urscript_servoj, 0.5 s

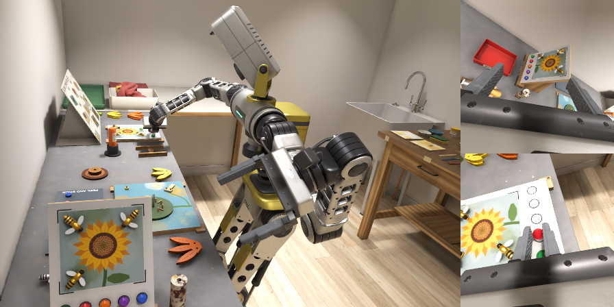R joints 63 80 -88 101 33 -88 -61, 377 -587 43, 7 -76 -64, -100 -9 0, 19. L joints -8 65 80 90 -94 103 1, 300 618 351, 85 -10 -51, 14 -90 41, 110. Torso joints 432. Base. Camera 467 1085 660, -27 -88 -39, -96 25 12
servoj([1.0991, 1.4020, -1.5391, 1.7668, 0.5789, -1.5301, -1.0618]) # right
rq_move(212) # right
servoj([-0.1447, 1.1376, 1.3996, 1.5682, -1.6444, 1.7979, 0.0208]) # left
rq_move(0) # left
set_torso([0.432])
set_base([0.000, 0.000, 0.0000])

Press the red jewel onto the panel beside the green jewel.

servoj([1.0831, 1.3932, -1.5443, 1.7556, 0.5731, -1.5116, -1.0433]) # right
rq_move(177) # right
set_base([0.000, 0.000, 0.0004])
